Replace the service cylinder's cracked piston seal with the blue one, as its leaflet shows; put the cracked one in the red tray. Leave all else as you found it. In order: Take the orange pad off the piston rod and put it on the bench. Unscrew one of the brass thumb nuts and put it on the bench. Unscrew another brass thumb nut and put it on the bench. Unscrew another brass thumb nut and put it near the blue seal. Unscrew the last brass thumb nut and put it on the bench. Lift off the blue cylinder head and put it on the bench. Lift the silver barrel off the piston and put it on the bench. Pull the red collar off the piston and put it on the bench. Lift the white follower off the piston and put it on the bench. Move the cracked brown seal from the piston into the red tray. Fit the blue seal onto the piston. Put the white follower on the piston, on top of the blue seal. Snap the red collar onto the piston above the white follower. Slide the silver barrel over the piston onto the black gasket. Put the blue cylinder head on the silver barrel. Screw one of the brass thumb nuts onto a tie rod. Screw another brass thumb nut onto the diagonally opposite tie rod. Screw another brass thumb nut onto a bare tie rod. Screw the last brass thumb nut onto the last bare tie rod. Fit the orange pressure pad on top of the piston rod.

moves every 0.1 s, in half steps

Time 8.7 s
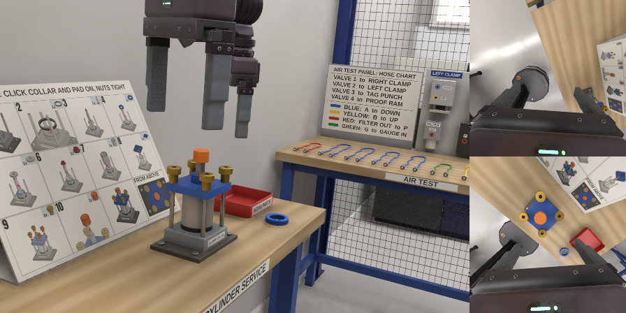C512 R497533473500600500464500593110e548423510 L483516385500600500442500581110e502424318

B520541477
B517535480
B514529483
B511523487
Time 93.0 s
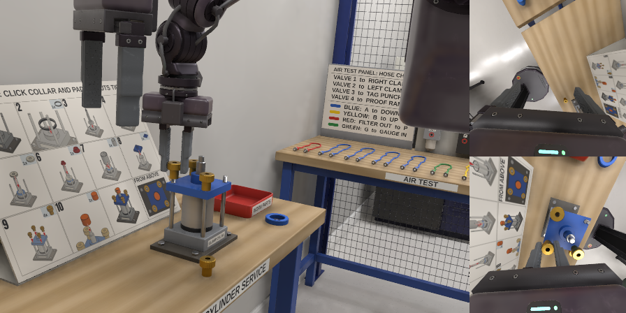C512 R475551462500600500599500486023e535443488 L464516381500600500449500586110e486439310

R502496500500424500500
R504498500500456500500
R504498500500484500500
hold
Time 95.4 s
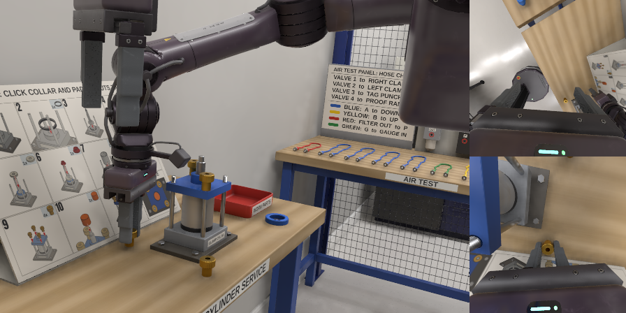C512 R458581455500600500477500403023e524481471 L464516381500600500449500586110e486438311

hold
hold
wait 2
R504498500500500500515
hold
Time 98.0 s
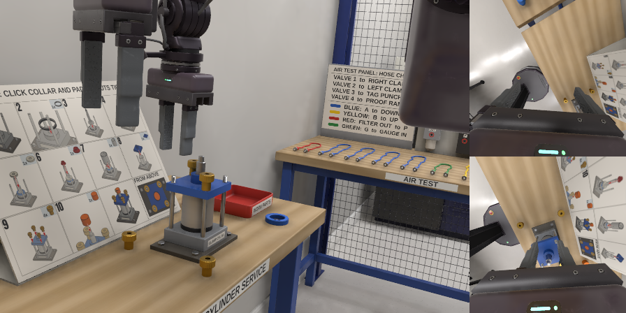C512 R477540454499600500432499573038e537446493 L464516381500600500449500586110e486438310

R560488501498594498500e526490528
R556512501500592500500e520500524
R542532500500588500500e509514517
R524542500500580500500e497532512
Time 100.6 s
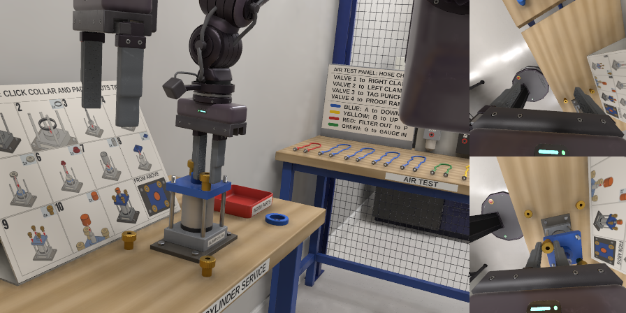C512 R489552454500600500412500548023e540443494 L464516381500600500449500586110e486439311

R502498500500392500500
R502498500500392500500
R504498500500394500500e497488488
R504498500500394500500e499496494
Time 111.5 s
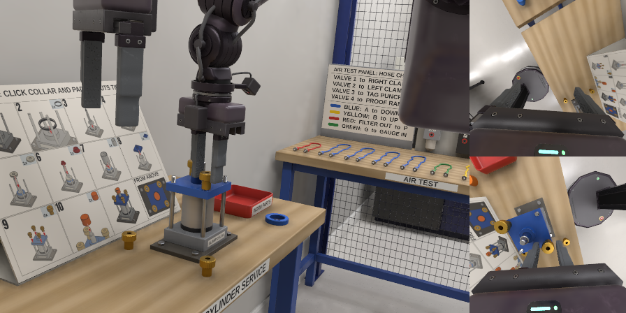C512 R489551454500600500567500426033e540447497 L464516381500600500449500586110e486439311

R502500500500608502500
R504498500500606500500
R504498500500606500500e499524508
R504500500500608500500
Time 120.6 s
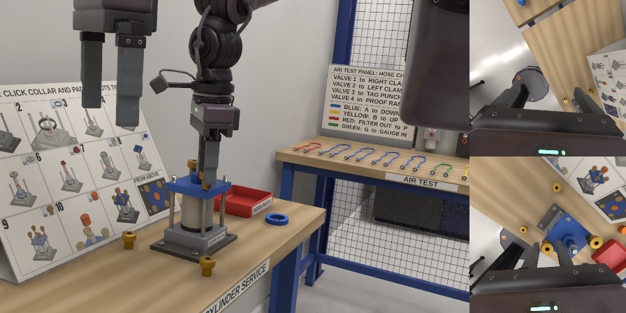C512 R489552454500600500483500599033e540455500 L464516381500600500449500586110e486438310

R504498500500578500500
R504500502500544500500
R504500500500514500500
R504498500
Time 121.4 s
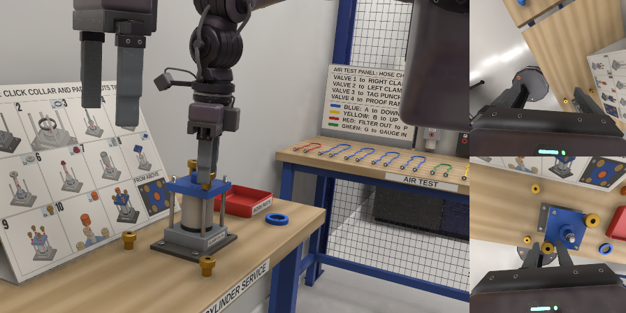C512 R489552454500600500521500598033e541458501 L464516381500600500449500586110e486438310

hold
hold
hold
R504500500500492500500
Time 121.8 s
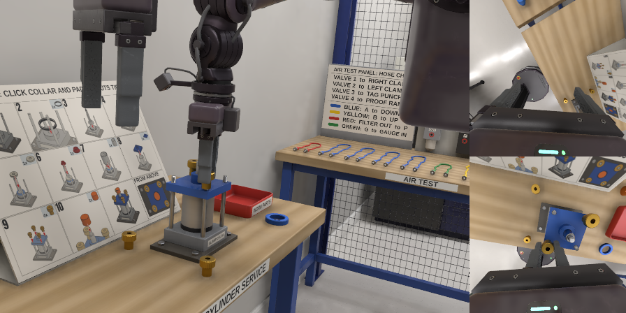C512 R489552454500600500521500598023e541458501 L464516381500600500449500586110e486438310

R504500500500454500500e497488494
R504500500500414500500
R504500500500396500500e495474488
R504500500500392500500
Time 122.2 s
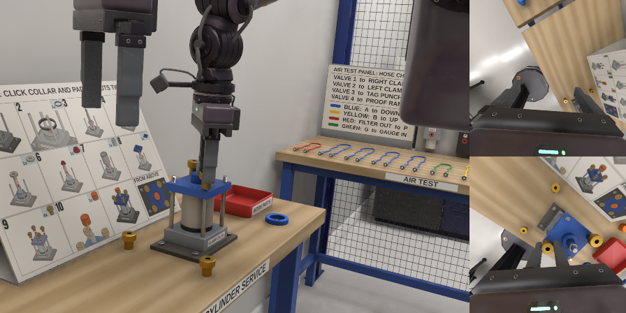C512 R489552454499600500466500594023e540454500 L464516381500600500449500586110e486438310

R504500500500392500500
R504500500500392500500e495472484
R504500500500392500500
R504500500502394500500
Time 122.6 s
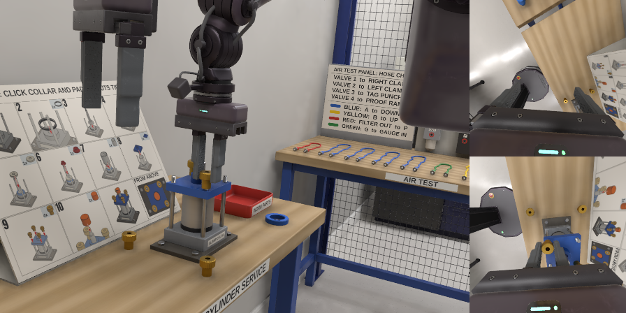C512 R489552454500600500412500548023e540447497 L464516381500600500449500586110e486438311

R504500500502394500500e494472479
R504500500500392500500
R502500500500392500500
R502500500500392500500e496472476
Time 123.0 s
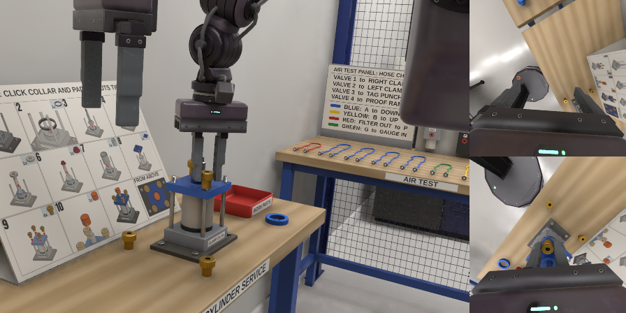C512 R489551454500600500405500469023e539441493 L464516381500600500449500586110e486438311

R502500500500392500500
R502500500500392500500e497490488
R502500500500392502500e498502500
R502500500500392502500e498500498
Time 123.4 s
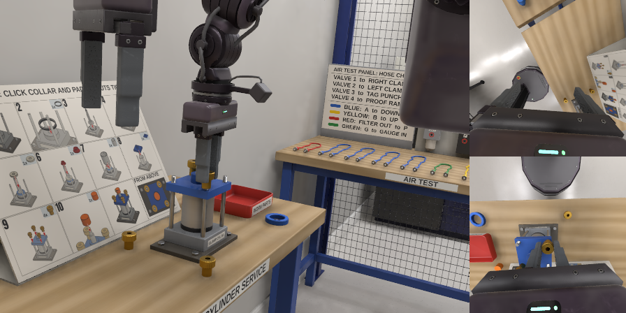C512 R489551454500600500469500405023e539438491 L464516381500600500449500586110e486438311

R502500500500394500500e498502500
R502500500500394500500e498504500
R502500500500392500500e498502500
R502500500500392500500e498504502
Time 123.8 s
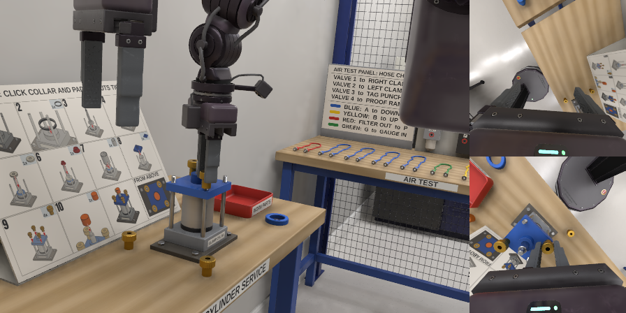C512 R489551454500600500548500413023e539437490 L464516381500600500449500586110e486439311

R502500500500392500500e498500498
R502500500500392500500e498502498
R502498500500392500500e498500498
R502498500500396500500e498502500
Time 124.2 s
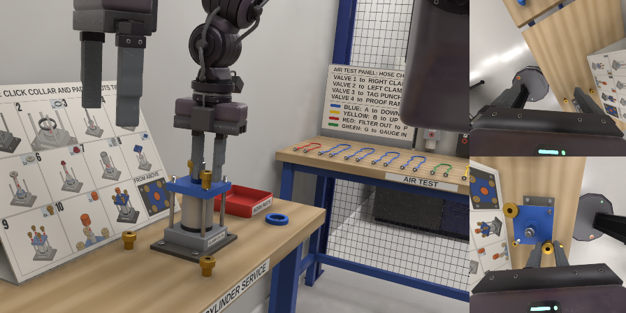C512 R489551454500600500597500476023e539437490 L464516381500600500449500586110e486439311

R502498500500406500500e498502500
R504498500500422500500e498504502
R504500500500454500500
hold
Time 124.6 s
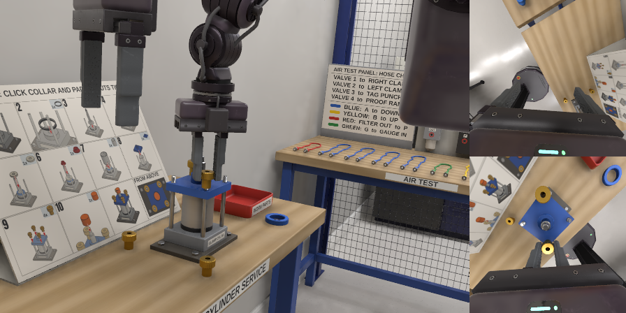C512 R489551454500600500595500532023e539437490 L464516381500600500449500586110e486438311

hold
hold
R502500500500500500510
hold
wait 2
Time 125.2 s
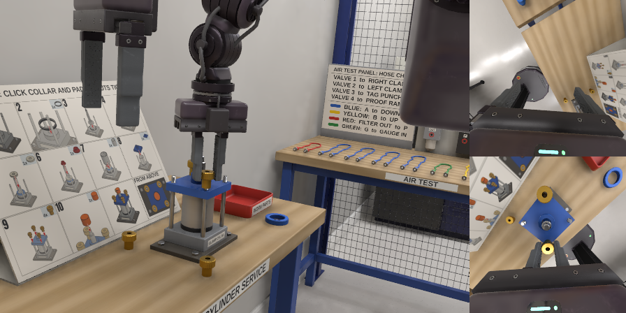C512 R489551454500600500594500533030e539437490 L464516381500600500449500586110e486438310

hold
R504498502
R504498502500524502500
R504498500500568502500
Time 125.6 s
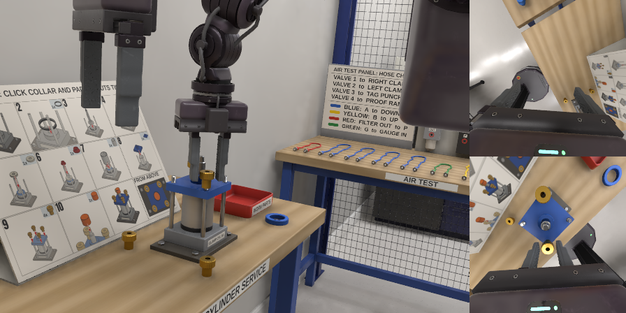C512 R489551454500600500597500526033e539438491 L464516380500600500449500586110e486438311

R504498500500598500500
R502500502498608500500
R502500500500608500500
R504500500500606500500
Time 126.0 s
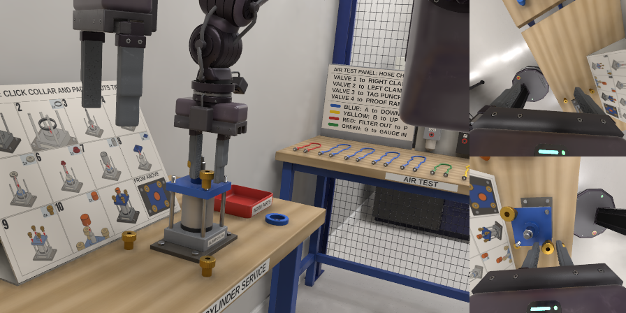C512 R489551454500600500586500449033e540445496 L464516381500600500449500586110e486438311

R502498500500606500500
R502498500500608500500
R504500500500608500500e499524508
R504500500500608500500
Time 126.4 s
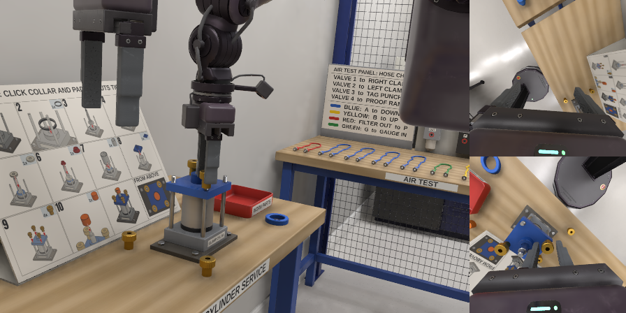C512 R489552454500600500521500402033e540451499 L464516381500600500449500586110e486438310

R502498500500606500500
R504500500500606500500e500516504
R504500502500608500500e498502498
R502498500500608500500
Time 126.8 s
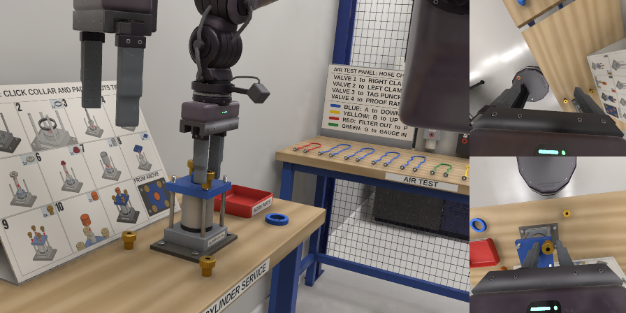C512 R489552454500600500443500418033e541454500 L464516381500600500449500586110e486439310

R502498500500606500500e496500496
R504500500500606500500
R502498500500608500500e496498496
R504500502500608500500
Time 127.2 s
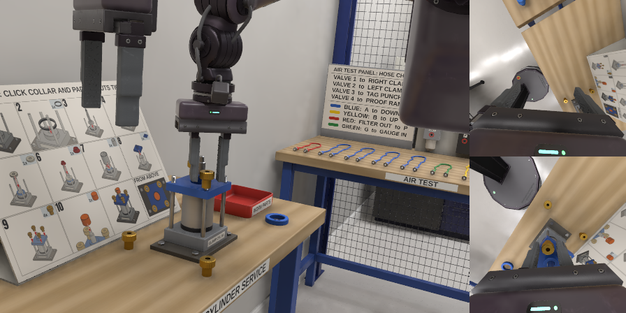C512 R489552454500600500401500486033e541455500 L464516381500600500449500586110e486438310

R502498502500608500500e498500498
R504500500500608500500e496500496
R502498500500606500500e496498496
R504500500500606500500e498500498
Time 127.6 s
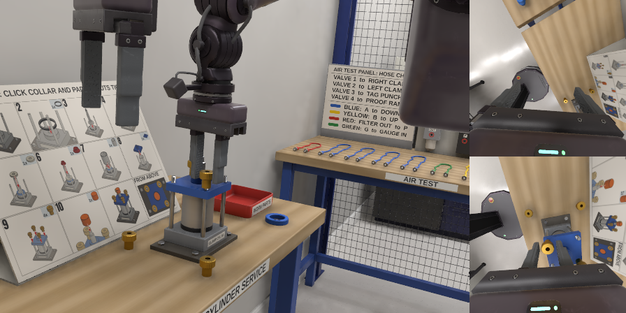C512 R489552454500600500423500563033e540455500 L464516381500600500449500586110e486438310

R504500500500608500500e498498498
R504498500500608500500e498500498
R502498500500600500500
R502500500500588500500
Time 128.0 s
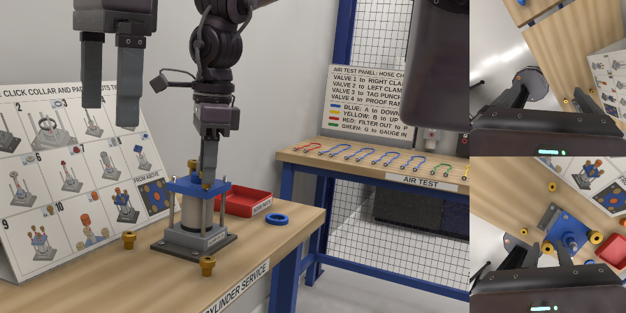C512 R489552454500600500492500600033e540456500 L464516380500600500449500586110e486439310

R502500502500562500500
R504498502500528500500
R504498500
hold
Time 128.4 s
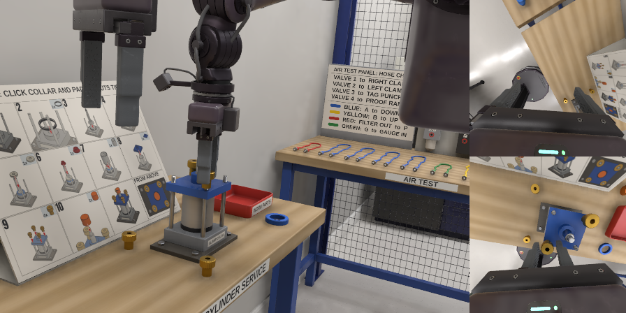C512 R489552454500600500521500598033e541458501 L464516381500600500449500586110e486439310

hold
R504500500500500500467
hold
hold
hold
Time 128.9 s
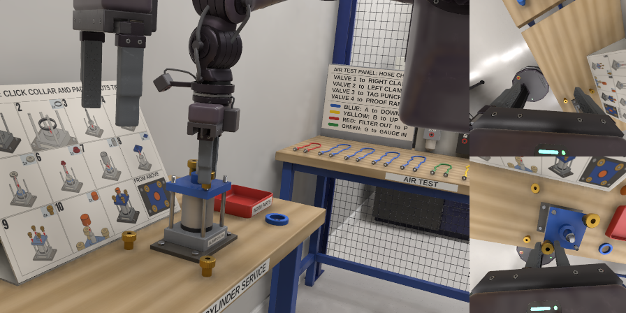C512 R489552454500600500521500598024e541458501 L464516381500600500449500586110e486439310

R502498500
hold
R502498500500476502500e498488496
R502498500500432502500
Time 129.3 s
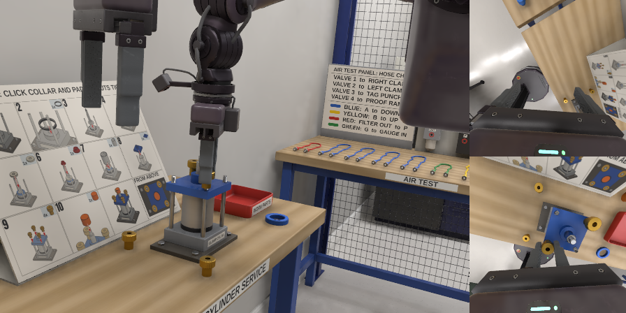C512 R489552454500600500506500600023e540457501 L464516381500600500449500586110e486438310

R502498500500402500500
R502498500500394500500e497474490
R502498500500392500500
R502498500500392500500
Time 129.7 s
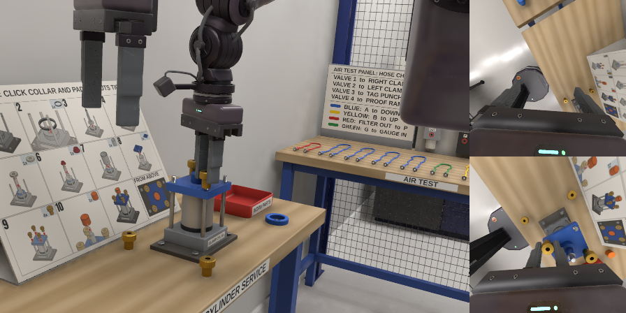C512 R489552454500600500431500573023e540452499 L464516381500600500449500586110e486438311

R502498500500392500500e497472486
R502498500500392500500
R502498500500392500500
R502498500500392500500e496470480
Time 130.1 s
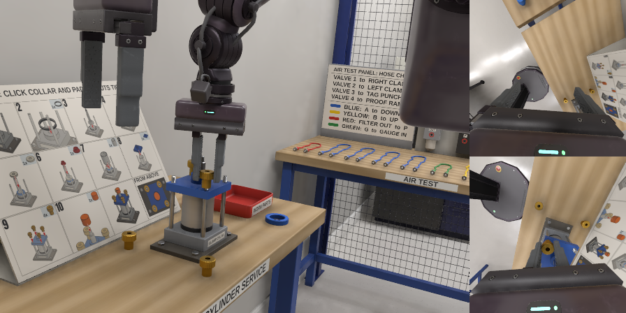C512 R489552454500600500400500499023e540446496 L464516381500600500449500586110e486438310

R504498500500394500500
R504498500500394500500
R504498500500392500500e496470476
R504498500500392500500e497482484
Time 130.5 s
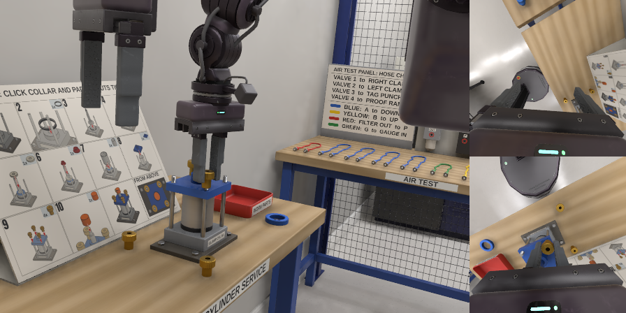C512 R489552454500600500426500433023e539439491 L464516381500600500449500586110e486438310

R504498500500392500500e499494492
R504498500500394500500e498502498
R504498500500394500500e498502500
R504498500500392500500e496500498
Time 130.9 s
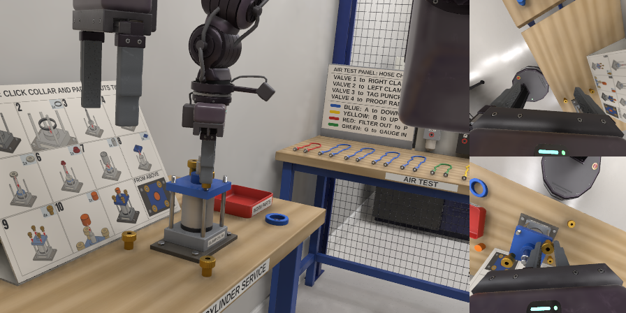C512 R489552454500600500509500400023e539438491 L464516381500600500449500586110e486438310

R504498500500392500500e498502500
R504498500500392500500e498500498
R504496500500392500500e498502498
R504496500500392500500e498500498
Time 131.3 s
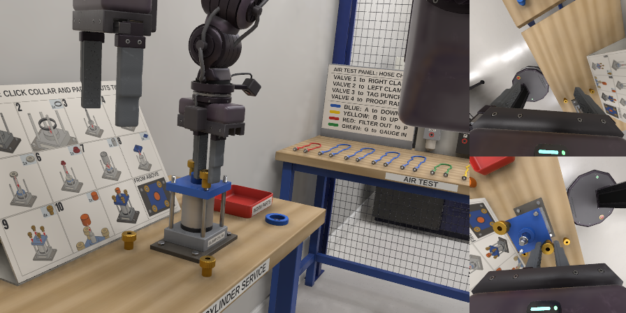C512 R489552454500600500580500439023e539438490 L464516381500600500449500586110e486438310

R504494500500394502500e500498498
R502494502500394502500e500500500
R502496502500400500500
R502496500500412500500e497490488
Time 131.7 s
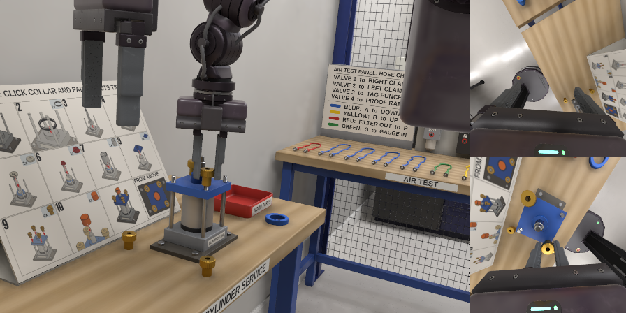C512 R489551454500600500599500513023e540436490 L464516381500600500449500586110e486438310

R502496500500438500500
R502496500500470500500
hold
hold
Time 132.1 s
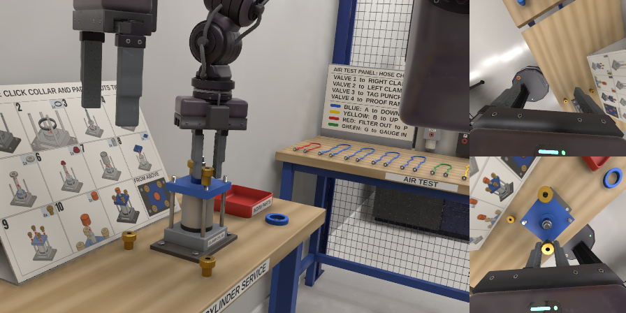C512 R489550454500600500594500533023e540435488 L464516381500600500449500586110e486438311

R504478502
R506456505500508500500
R518446520500540500500
R530450541500574500500 L504498500
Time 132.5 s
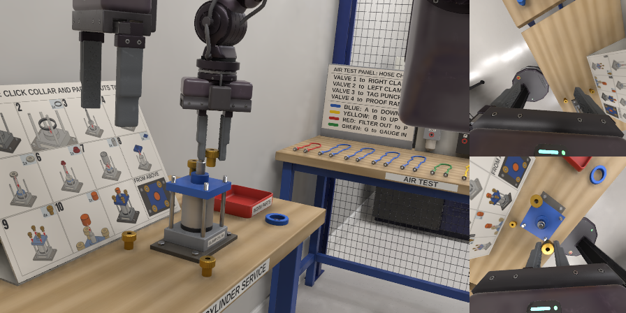C512 R492541457500600500599500512023e544431491 L464516380500600500449500586110e486438311

R541468560500590500500
R548492571500592500500
R550508571498592500500
R550518569500592500500e553542563
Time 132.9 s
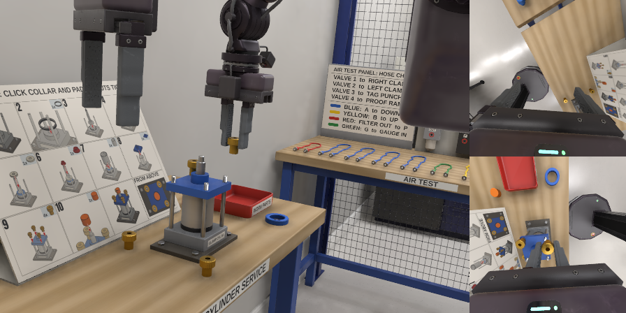C512 R501540472499600499583500444023e557433505 L464516381500600500449500586110e486438311

R546532564500592498500
R541544558500592498500
R536558549500592500500
R529570539502592500500
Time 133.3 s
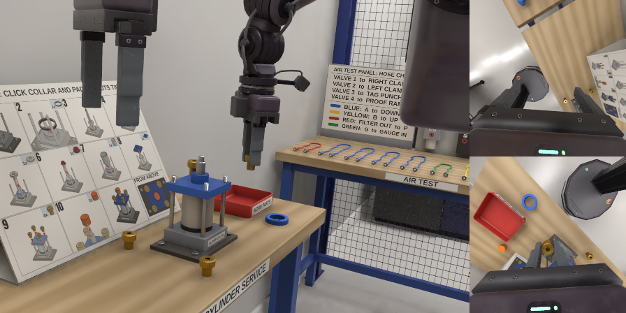C512 R510552484500600499527499404023e566444516 L464516381500600500449500586110e486439310

R522578528502592500500e508572525
R514580519500592500500
R511580513500588502500
R507574507502582502500
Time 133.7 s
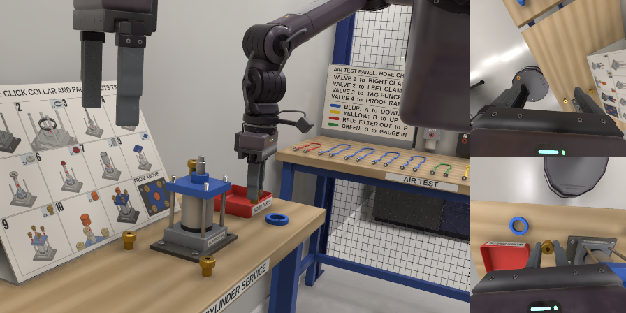C512 R513570488500600500459500409023e567459520 L464516381500600500449500586110e486439310

R504562502500570500500
R502548500500552500500
R502538500500528502500
R502528498
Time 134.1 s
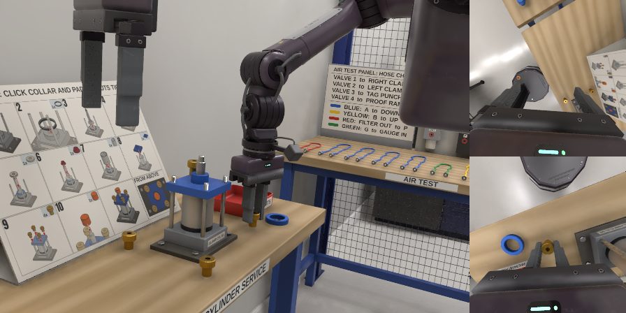C512 R513580488500600500432500426023e566468520 L464516381500600500449500586110e486439310

R502516500500502500500
hold
hold
hold
R502500500500498500515
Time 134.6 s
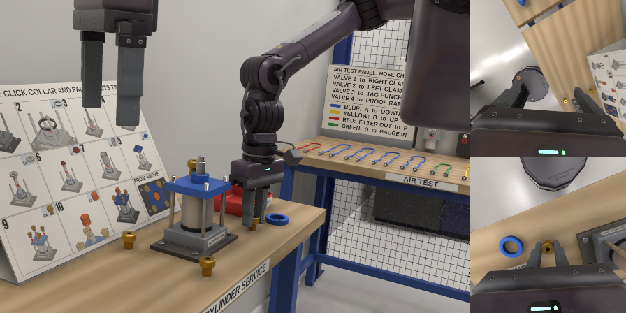C512 R513582488500600500432500427023e565469519 L464516381500600500449500586110e486439311

hold
hold
hold
hold
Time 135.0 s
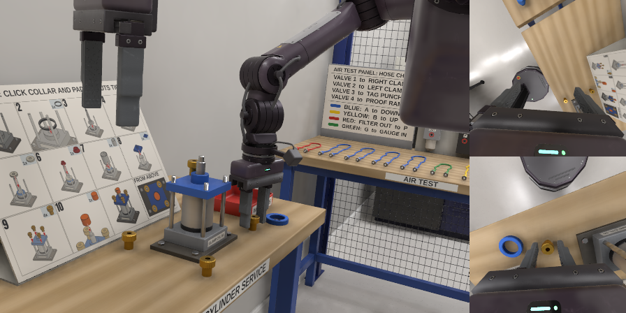C512 R513582488500600500432500427038e565469519 L464516381500600500449500586110e486439311

hold
R502486498
R502462498
R500448498500520500500e508474503
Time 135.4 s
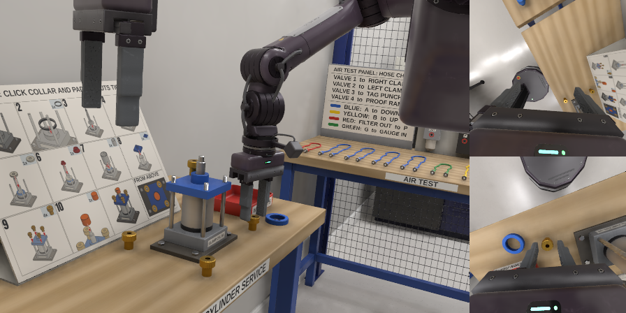C512 R513577488500600500431500428038e566468520 L464516381500600500449500586110e486439310

R498444498500556500500e512478505
R494444497500580500500e506488501
R486446495500586500500e498492498
R481448490500586500500e490494495
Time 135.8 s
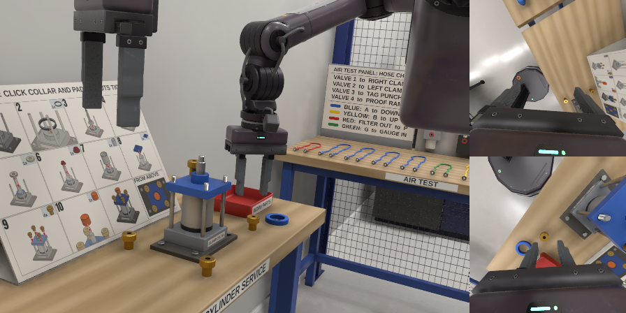C512 R511566488500600500404500471038e568464521 L465516381500600500449500586110e486439310

R475450488500588500500e483492492
R469456487500588498500e471490487
R465460485500588500500e464476481
R461464482500588500500e460464476
